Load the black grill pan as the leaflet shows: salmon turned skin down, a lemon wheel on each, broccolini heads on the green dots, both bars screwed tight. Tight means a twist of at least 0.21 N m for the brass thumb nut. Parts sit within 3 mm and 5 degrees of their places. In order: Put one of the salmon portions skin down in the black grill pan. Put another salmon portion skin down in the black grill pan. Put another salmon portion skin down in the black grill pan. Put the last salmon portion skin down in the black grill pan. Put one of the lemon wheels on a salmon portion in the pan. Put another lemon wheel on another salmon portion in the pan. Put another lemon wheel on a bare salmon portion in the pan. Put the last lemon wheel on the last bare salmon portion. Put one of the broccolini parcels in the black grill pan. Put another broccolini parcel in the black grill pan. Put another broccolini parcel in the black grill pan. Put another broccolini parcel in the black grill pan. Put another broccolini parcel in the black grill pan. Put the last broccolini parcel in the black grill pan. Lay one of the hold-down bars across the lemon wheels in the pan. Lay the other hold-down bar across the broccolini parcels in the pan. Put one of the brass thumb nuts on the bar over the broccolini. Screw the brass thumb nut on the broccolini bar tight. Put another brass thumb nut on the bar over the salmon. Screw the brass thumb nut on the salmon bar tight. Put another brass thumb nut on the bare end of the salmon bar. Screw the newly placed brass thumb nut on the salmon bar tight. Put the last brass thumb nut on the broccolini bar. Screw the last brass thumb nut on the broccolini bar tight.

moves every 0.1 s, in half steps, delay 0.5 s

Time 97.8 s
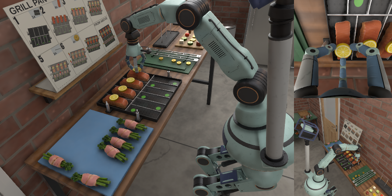C538 R470656515500600500416500446042t500472646i525514646m475515646e537570464

hold
Rt500502499i497498499m503498499
Rt500499500i499500500m501500500
Rt500498500i502501500m498501500
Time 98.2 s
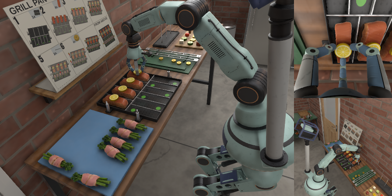C538 R471661515500600500416500446042t500472646i525514646m475515646e536571464

Rt500496500i504502500m496502500
Rt500495500i505503500m495503500
Rm494503501
Rm494503501
Rm495503501
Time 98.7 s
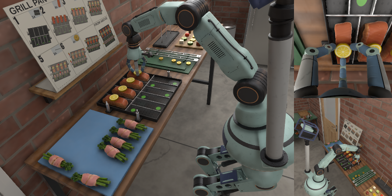C538 R471661515500600500416500446044t500470646i526515647m474515646e536571464

Rm495503501
hold
hold
R500492500
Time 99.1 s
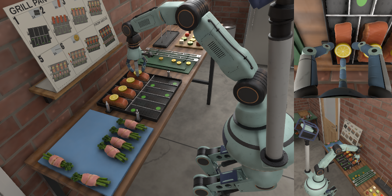C538 R471661515500600500416500446053t500465647i530517647m471517646e536571464

R500480496
R504468482500498500500m501499500
R510462463500496500500m503498500
R516462437500492500500
R523468420500490500500
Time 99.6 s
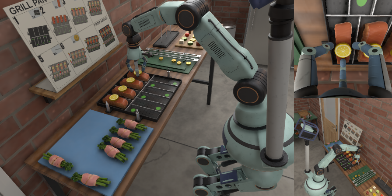C538 R471661515500600500416500446056t500465647i531518647m467519647e536571464

R522476423499490498500
R519484433499492498500m501500500
R513490452499494498500
R508494468
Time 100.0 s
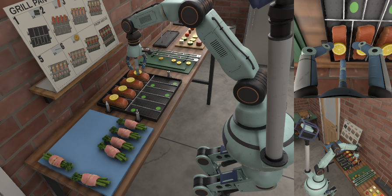C538 R473653507499600500418500443056t500465647i531518647m468518647e541564458

hold
hold
R500500500
hold
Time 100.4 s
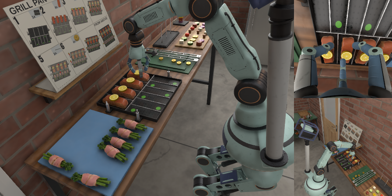C538 R477649493500600501422500438055t500465647i531518647m469518647e547557450

hold
B500502500
B501506499
B502512497
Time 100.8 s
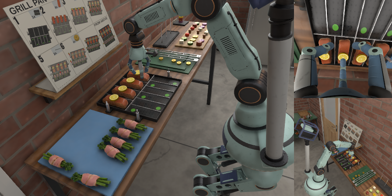C538 R477649491500600500422500438055t500465647i531518647m469518647e548557449

B503517496
B503521495
B504524494
B505528493
B505531492
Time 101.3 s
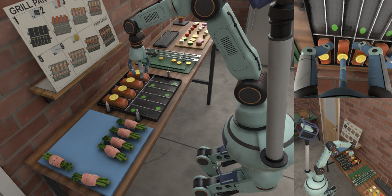C538 R477649489500600500421500438055t500465647i531518647m469518647e547557447

B505534492
B506535492
B506537491
B506537491
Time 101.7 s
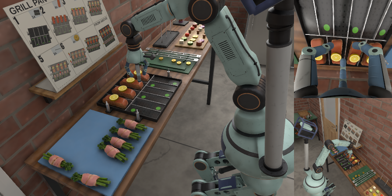C538 R474649483500600500421500439055t500465647i531518647m469518647e544557441

B506538491
B506536491
B506535491
B506534492
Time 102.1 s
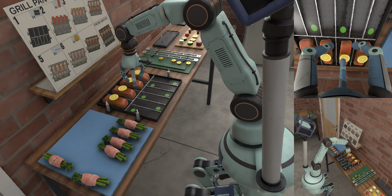C538 R468649471500600500419500442055t500465647i531518647m469518647e537557426

B505531493
B505527493
B504524494
B503520495
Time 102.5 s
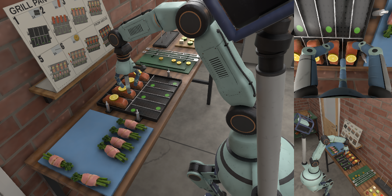C538 R462649459500600500417500444055t500465647i531518647m469518647e530557412

B502516496
B502512497
B501507498
hold
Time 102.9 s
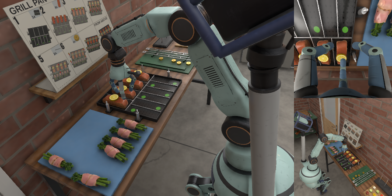C538 R457649450500600500416500446055t500465647i531518647m469518647e524557402

hold
hold
hold
R502500489500496500500t500498500i501501500m499500500
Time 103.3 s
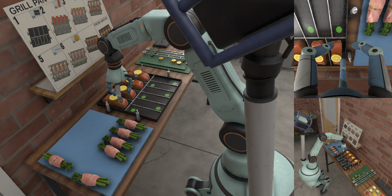C538 R455649446500600500416500446055t500465647i531518647m469518647e521557397

R509498477498488501500
R514496457497478502500
R520498436497470502500
R527496414495460503500
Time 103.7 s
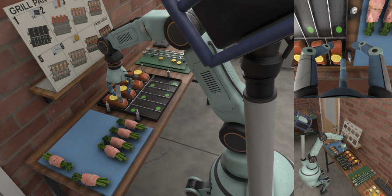C538 R456649446500600500416500446055t500465647i531518647m469518647e521557397

R533498403493454504500
R531502409493456504500
R526508427493464504500
R517510450495476503500
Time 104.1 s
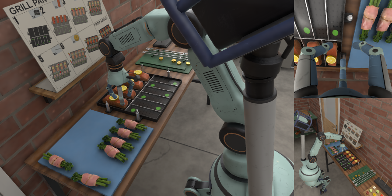C538 R458648437499600498425498434058t500463647i532519647m468518647e526553393

R512510471497486502500
R505506487
hold
R500500500500500500500
